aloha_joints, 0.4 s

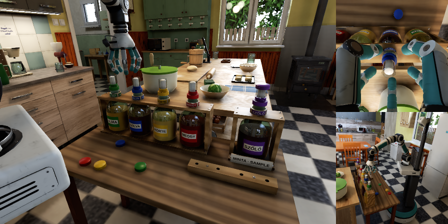R joints -31 28 86 0 65 -25, 564 305 351, 1 0 -100, 56 83 1, 63, tips 0 -40 146, 38 -12 146, 23 32 147, -23 32 146, -38 -13 146. Torso joints 693. Base. Camera 117 -390 491, 65 65 -40, 69 -72 -3
[-0.544, 0.486, 1.507, -0.004, 1.138, -0.432, 0.40, 0.000, -0.040, 0.146, 0.038, -0.012, 0.146, 0.023, 0.032, 0.147, -0.023, 0.032, 0.146, -0.038, -0.013, 0.146, 0.693, 0.000, 0.000, 0.000]

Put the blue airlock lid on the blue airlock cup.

[-0.596, 0.400, 1.802, 0.004, 0.935, -0.393, 0.41, 0.000, -0.040, 0.146, 0.039, -0.013, 0.146, 0.023, 0.032, 0.147, -0.024, 0.033, 0.146, -0.039, -0.013, 0.146, 0.693, 0.000, 0.000, 0.000]
